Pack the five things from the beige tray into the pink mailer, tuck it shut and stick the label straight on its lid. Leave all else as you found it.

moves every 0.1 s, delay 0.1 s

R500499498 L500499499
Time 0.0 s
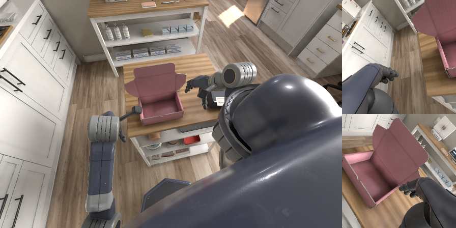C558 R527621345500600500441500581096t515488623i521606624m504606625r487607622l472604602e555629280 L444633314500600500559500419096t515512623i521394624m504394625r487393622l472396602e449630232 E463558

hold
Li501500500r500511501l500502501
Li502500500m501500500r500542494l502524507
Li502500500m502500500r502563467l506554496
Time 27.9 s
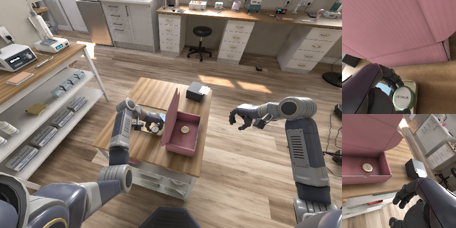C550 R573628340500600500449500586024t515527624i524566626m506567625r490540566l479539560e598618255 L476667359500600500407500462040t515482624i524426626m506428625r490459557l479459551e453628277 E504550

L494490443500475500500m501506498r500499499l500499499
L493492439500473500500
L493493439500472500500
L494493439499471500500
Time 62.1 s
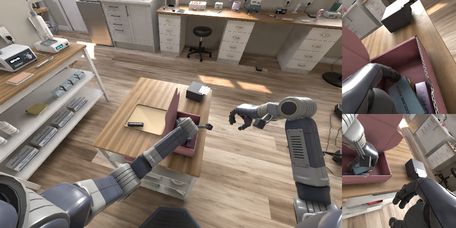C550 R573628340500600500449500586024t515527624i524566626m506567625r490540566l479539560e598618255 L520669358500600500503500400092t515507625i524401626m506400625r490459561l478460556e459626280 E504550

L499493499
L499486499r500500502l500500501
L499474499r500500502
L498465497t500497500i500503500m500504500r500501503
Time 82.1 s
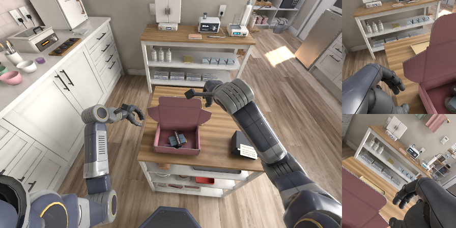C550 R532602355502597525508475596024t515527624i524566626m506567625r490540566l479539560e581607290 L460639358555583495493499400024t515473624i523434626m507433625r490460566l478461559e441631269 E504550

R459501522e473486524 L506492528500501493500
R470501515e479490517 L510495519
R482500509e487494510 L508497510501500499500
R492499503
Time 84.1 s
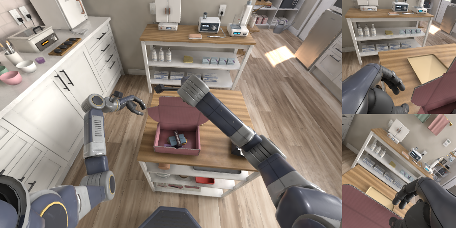C550 R515609365503596526509474596022t515528624i524565626m506566625r490540566l479539560e572606294 L463636370564577494491500400024t515473624i523434626m507433625r490460566l478461559e440628276 E504550

R501516498
R500510498t500504500i500495500m500496500
R500504498t500505500i500494500m500495500
Ri500494500m500495500
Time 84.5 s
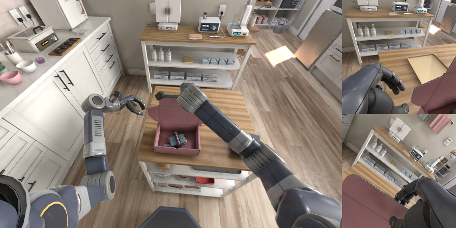C550 R515614364503596526509474596016t515531624i524561626m506562625r490540566l479539560e572609292 L463636370564577494491500400024t515473624i523434626m507433625r490460566l478461559e440628276 E504550

Rt500504500i500494500m500495500
Rt500504500i500494500m500495500
Rt500504500i500493500m500495500
R501500499t500504500i499494499m500495500
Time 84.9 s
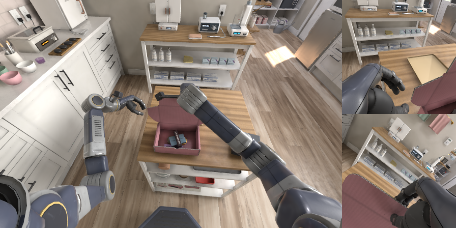C550 R515614364503596526509474596004t515536624i524554626m506556625r490540566l479539560e572609292 L463636370564577494491500400024t515473624i523434626m507433625r490460566l478461559e440628276 E504550

Rt500504500i499496499m500495500
Rt500502499i499497499m500499499
Rt501507497i499494498m500498498r500500498l500500499
Rt501512495i498492497m500496497r500500497l500500497
Rt501514495i498491497m500495497l501500497
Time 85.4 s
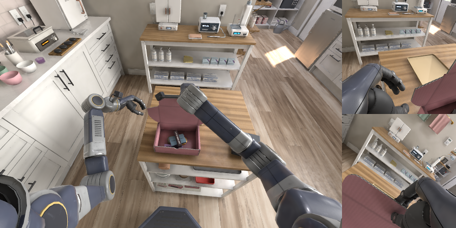C550 R515614364503596526509474596000t515538624i524552626m506553625r490540565l479539559e572609291 L463636370564577494491500400024t515473624i523434626m507433625r490460566l478461559e440628277 E504550

R500499498501500500500r500500497
R500500496506500500500r500500497l501501498e504503495
R500501492512500499500m499496498r500500497l500500498
R501503488519501498500r500500497l500500498
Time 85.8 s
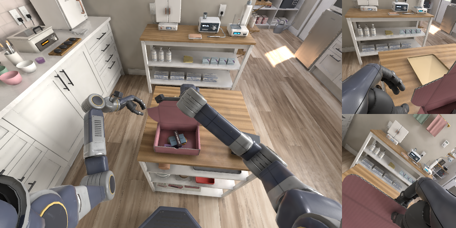C550 R515615363503594535509465593000t515538624i525552626m506553624r490540561l479540555e574612289 L463636370564577494491500400024t515473624i523434626m507433625r490460566l478461559e440628276 E504550

R500506486524501498500r500500497l500500498
R500509485525500498500e509525461
R500511486526500497500r500501498l500501498e509522459
R500514488526500497500e506520459
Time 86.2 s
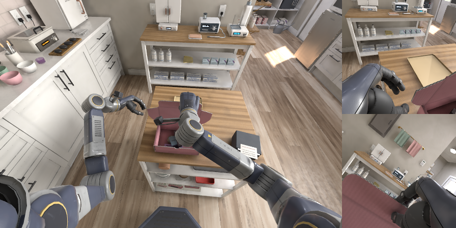C550 R515616359507575566508433574000t515539624i525552626m506553624r491540558l479540553e577622274 L463637370564577494491500400024t515473624i523434626m507433625r490460566l478461559e440628277 E504550

R500516490526500497500e505516464
R500518492526500497500t501512496i496490496r499501499l500501499e506509475
R500520494526500497500e505502489
R500521496526500497500e502499501
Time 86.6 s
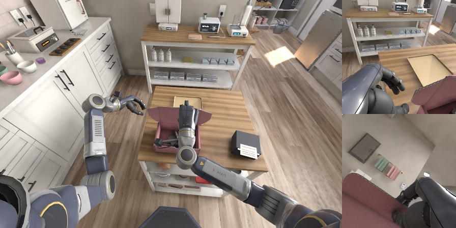C550 R515620356509543590505410542000t515541623i524554627m506555625r490541557l478542551e579626263 L463637370564577494491500400024t515473624i523434626m507433625r490460566l478461559e440628278 E504550

R501522497526500497500t501508497i497487495m500493497r500501499e496498510
R501521499524499497500
R501519501522499498500i497488495r500501499
R500516502515500499500
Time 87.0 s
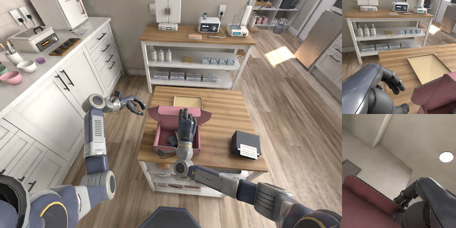C550 R514625355509511599501401511000t516540623i525554627m506554625r490542556l478542551e578626266 L463637370564577494491500400024t515473624i523434626m507433625r490460566l478461559e440628277 E504550

R500513502507500499500
R500509502502500499500
Rt501508497i497491497m500496499
R500503500498500500500t500503499i499497499m500499499
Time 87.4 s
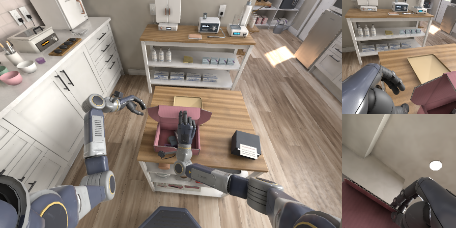C550 R514628356509499600500400499000t515539624i525554626m506554625r490543556l478542551e573625271 L463637370564577494491500400024t515473624i523434626m507433625r490460566l478461559e440628277 E504550

R500501500497500500500t500499500i500501500m500501500
R500499499496500500500t500498500i500502500m500502500
R500496498495500500500t500497500i500503500m500502500
R500494498494501500500t500495500i500504500m500503499
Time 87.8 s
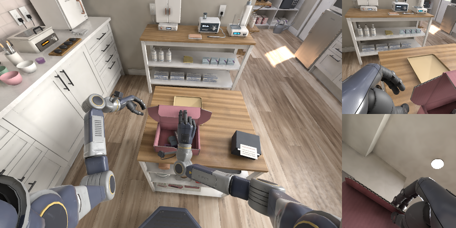C550 R514627355509504600501400503006t515537624i526558627m507558625r490543556l478542551e574625269 L463637370564577494491500400024t515473624i523434626m507433625r490460566l478461559e440628277 E504550

R500492498491500500500t500490500i500511499m500509499r500500503l501498502
R500489498486500501500t500492501i500510498m499509500r500499504l501497503
R501487498482500502500i499509498m499508500r500498507l500498505
R500484495480500502500i498501499r500500504
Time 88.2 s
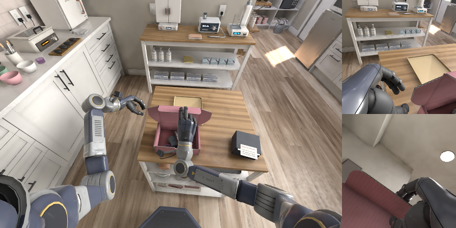C550 R514624354510520598502402520025t515529624i525568625m506568625r490542559l479539554e577626265 L463637370564577494491500400024t515473624i523434626m507433625r490460566l478461559e440628277 E504550

R500481491478500502500i498497500m500501500r500500503l500500503
R500479485478500502500m500497501r500500502
R503479480479499503500r500500502l501500502
R514484481479497505500r500500502
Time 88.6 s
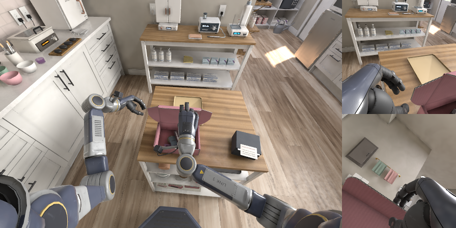C550 R514617350508550586505414550025t515528625i523567625m506569626r490541564l478539558e578628257 L463637370564577494491500400024t515473624i523434626m507433625r490460566l478461559e440628277 E504550

R526491486480496508500l500500502e519495490
R539498493480495512500r500499501l500500501e536486490
R548505497480494514500r500499501e548477486
R551507498480493515500e553469483
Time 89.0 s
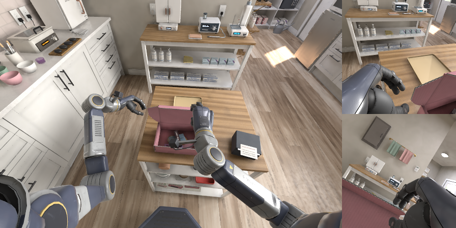C550 R529616344491576564513437577024t515528625i523567625m506567626r490540566l479539559e592623250 L463637370564577494491500400024t515473624i523434626m507433625r490460566l478461559e440628277 E504550

R549508498481493515500e553462483
R544509500481494515500e549456486
R538514505481494516500e543451492
R533516509483494516500e538446498
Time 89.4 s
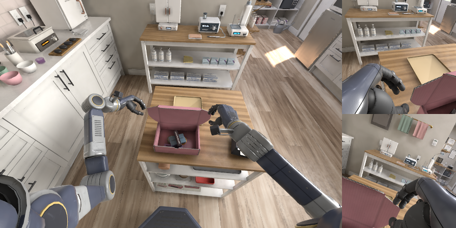C550 R548621344467586539515464592024t515528625i523567625m506567626r490540566l479539559e613605243 L462636370564577494491500400024t515473624i523434626m507433625r490460566l478461559e439628277 E504550

R526516511486495514500e531446507
R518516512488496512500
R513515512489496511500
R513515512490496510500e509465521
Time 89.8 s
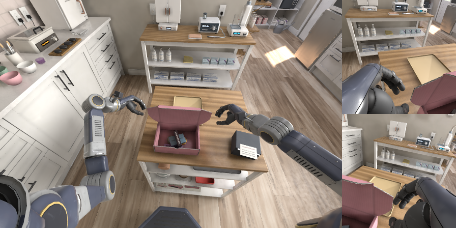C550 R556628349449584519513485598024t515528625i523567625m506567626r490540566l479539559e623584248 L462637370564577494491500400024t515473624i523434626m507433625r490460566l478461559e439628277 E504550

R512516517491497510500e501483523
R507518524491497510500e492507526
R500515524493497508500e488518525
R495509518
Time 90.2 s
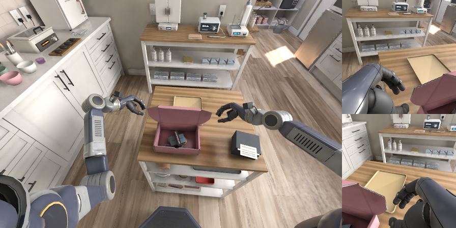C550 R559636358437577506509499600024t515528625i523567625m506567626r490540566l479539559e621583258 L462637370564577494491500400024t515473624i523434626m507433625r490460566l478461559e439628277 E504550

R494503510
hold
R499499499
hold
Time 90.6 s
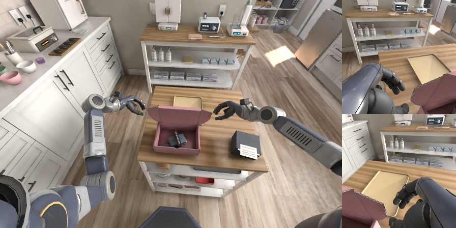C550 R558636361436577506509500600024t515528625i523567625m506567626r490540566l479539559e620584261 L462637370564577494491500400024t515473624i523434626m507433625r490460566l478461559e439628276 E504550

hold
hold
hold
R497499499
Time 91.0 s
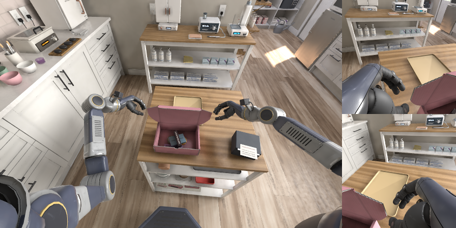C550 R558637361436577506509500600024t515528625i523567625m506567626r490540566l479539559e620584261 L462637370564577494491500400024t515473624i523434626m507433625r490460566l478461559e439628276 E504550

hold
hold
hold
R497499498500501500500i500499500m501498499 L503499499500499500500t500499500i500501499m500501500
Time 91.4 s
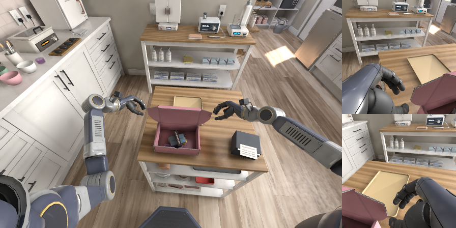C550 R558636361436577506509500600024t515528625i523567625m506567626r490540566l479539559e620584261 L462637370564577494491500400024t515473624i523434626m507433625r490460566l478461559e439628277 E504550

R493499498500503500500 L507499498500497500500
R487500498500504500500m500499500 L512500497500497500500
R482499499500504500500e499485515 L517500497500497500500
R480499500e497489516 L518500497
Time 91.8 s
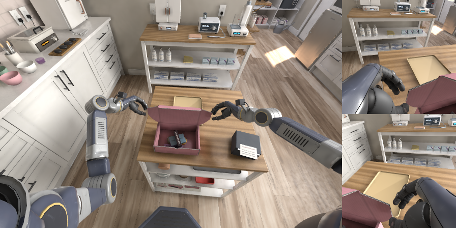C550 R553637361437577509514500599023t515528625i523566625m506566625r490540566l479539559e620580264 L467637369564577497495500400023t515472624i523435625m507434625r490460566l478461559e441630274 E504550

R481499501e496494514 L518499498500499500500
R486499501 L513499499
R491499500 L509499498
R495499499 L504499498
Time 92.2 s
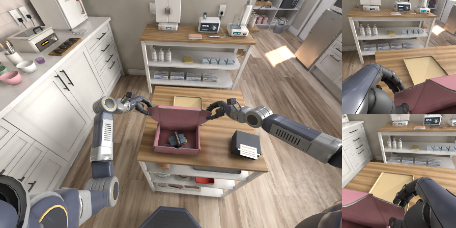C550 R547636362437577509515500599023t515528625i523566625m506566626r490540566l479539559e619578268 L473637369564577497496500400022t515472624i523435625m507434625r490460566l478461559e443630273 E504550

hold
hold
Rt500505500i500497500m500495500 Lt500496500i500502500m500504500
Rt500506500i500496500 Li500503500m500505500
Rt500506500i500496500m500494500 Lt500496500m500505500
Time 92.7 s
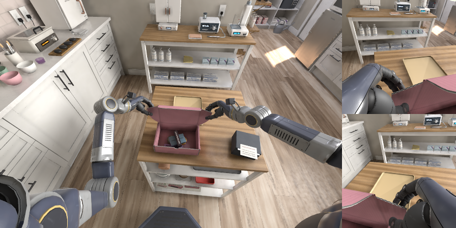C550 R546636362437577509515500599021t515529625i523565625m506564626r490540566l479539559e619578268 L474636369564577497496500400021t515471624i523435625m507435625r490460566l478461559e443630273 E504550

Rt500505500i500496500m500494500 Lt500496500i500503500m500505500
Rt500505500i500496500m500494500 Lt500496500i500503500m500505500
Rt500505500i500496500m500494500 Lt500496500i500503500m500505500
Rt500505499i500495500m500494499 Lt500496500i500503500m500505500
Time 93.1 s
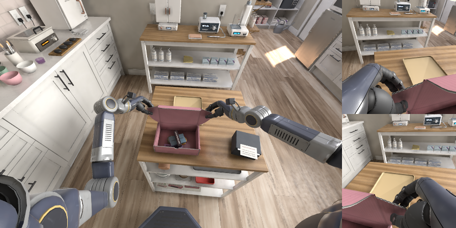C550 R546636362437577509515500599007t515536625i523559625m506556626r490540566l479539559e619578268 L474636369564577497496500400010t515466624i523439625m507442625r490460566l478461559e443630273 E504550

Rt500506499i500495500m500499499 Lt500496500i500503500m500505500
Rt500501499i500495500 Lt500496500i500503501m500505500
Rt500502499i500498500m500498499 Lt500501500i500504501m499500500
Rt500507498i500498499m500494498r500500499l500500499 Lt500501500i500505500
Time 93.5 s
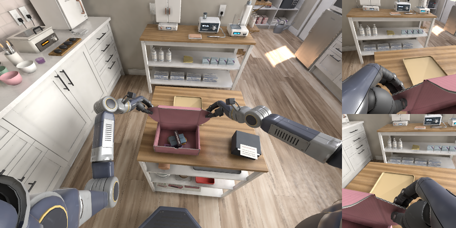C550 R546636362437577509515500599001t515539625i524554626m506555626r490540566l479539559e619578268 L474636369564577497496500400003t515462625i523443625m507447626r490460566l478461559e443630273 E504550

Rt501513496i499496498m499492497r500500497l501500497 Lt500498499m500503499
Rt501516494i499495497m499492496 Lt500492498i500502499m500506498r500500499
Rr500500497l501501497 Lt501487496i499504498m500508497r500500497l501500497
Rm500492496r500500497 Lt501484494i499505497m499508495
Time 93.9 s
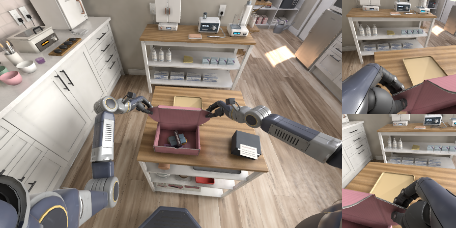C550 R546636362437577509515500599000t515540624i524553625m506554626r490540563l479539557e619578268 L474636369564577497496500400000t515462624i523447625m507447626r490460566l479461559e443630273 E504550

Rt502514495r500500497l500500498 Lt501485495m499509496r500500497
Ri498494498m499491496r500500497l500500498 Li499505498r500500497l501500498
R499499499 Lm499509496r500500497l501499498
Rr500501497l500501498 Lr500500497l500500498
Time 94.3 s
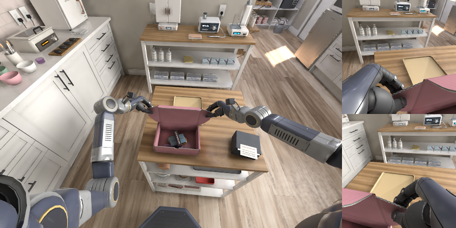C550 R546636362437577509515500599000t515540624i523553625m506554626r490540560l479540554e619578268 L474636369564577497496500400000t515460624i524447625m507447626r490460562l479461556e443630273 E504550

Lr500500497l500500498
hold
Ri499495498r499501499l500501499 Lm498510495r500499498l500499498
L499499499
hold
Rr500501499l500501499 Lt502486495r499499499l500499499
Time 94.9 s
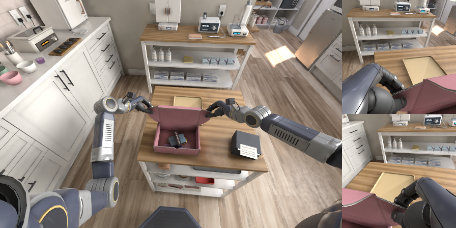C550 R546636362437577509515500599000t515540624i523553625m506553626r490542557l478541552e619578268 L474636369564577497496500400000t515461624i524447625m507447626r491459558l479460552e443630273 E504550

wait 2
R499500496500506500500 L499499497500494500500r500499499l500499499
R497501492499512500500 L499500494500487500500
R496501490500517500500e488553478 L500500490500482500500
R495501489500521500500e477567475 L501500488500478500500
